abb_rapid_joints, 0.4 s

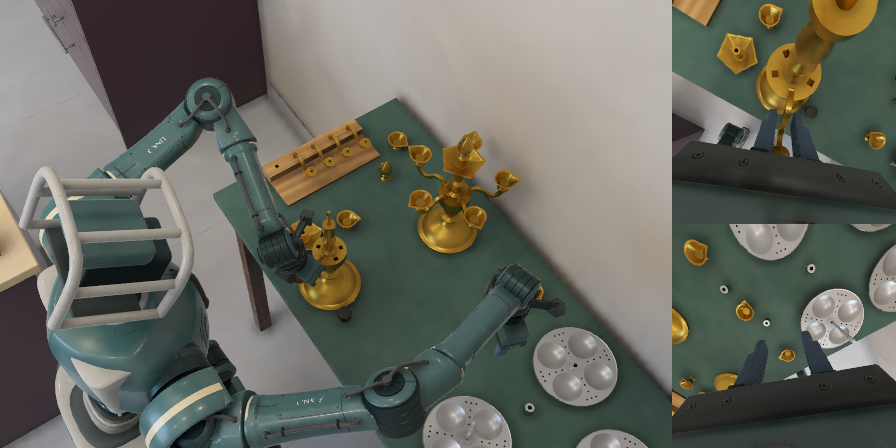R joints 110 33 -124 55 -63 83 -144, 598 -324 986, -1 -1 -100, -36 -93 1, 46. L joints 107 12 -109 116 79 -80 -56, 392 19 927, 36 11 -93, 32 -95 1, 20. Torso joints 365. Base. Camera 20 -672 2403, 28 44 -86, 84 -54 0
T_ROB_R: MoveAbsJ [110.4,32.8,-123.8,54.7,-63.3,83.1,-143.5], vmax, fine, tool0;
T_ROB_R: g_MoveTo 45.8;
T_ROB_L: MoveAbsJ [107.0,12.2,-109.1,116.3,78.9,-80.5,-56.3], vmax, fine, tool0;
T_ROB_L: g_MoveTo 20.3;
Set_torso [364.6];
Set_base [0.0,0.0,0.0];

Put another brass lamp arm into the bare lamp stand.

T_ROB_L: MoveAbsJ [110.7,13.6,-107.0,117.0,83.2,-81.4,-58.2], vmax, fine, tool0;
Set_base [-0.2,-0.1,0.0];
